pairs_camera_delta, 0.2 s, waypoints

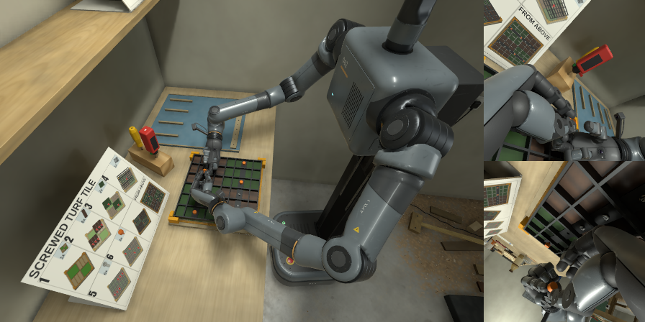R -139 21 940, -4 48 -88, -3 88 48, 26, tips 17 26 123, 25 68 124, 6 68 125, -13 40 67. L -139 51 896, 2 -72 69, 97 -16 -20, 0, tips 18 -39 124, 24 -54 126, 6 -44 68, -13 -41 61. Base. Camera 1726, 0 -63 -77

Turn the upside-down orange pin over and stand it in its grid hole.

R: position x=+0 y=+0 z=+0 grip=+1 thumb thumb_x=+0 thumb_y=+0 thumb_z=+0 index index_x=+0 index_y=+0 index_z=+0 middle middle_x=+0 middle_y=+0 middle_z=-1 ring ring_x=+0 ring_y=+0 ring_z=+0 | L: position x=+0 y=-1 z=+1 thumb thumb_x=+2 thumb_y=-5 thumb_z=-1 index index_x=+0 index_y=+6 index_z=-2 middle middle_x=+0 middle_y=+0 middle_z=+0 ring ring_x=+0 ring_y=+0 ring_z=+0 | base forward=+0 left=+0 turn_left=+0.0
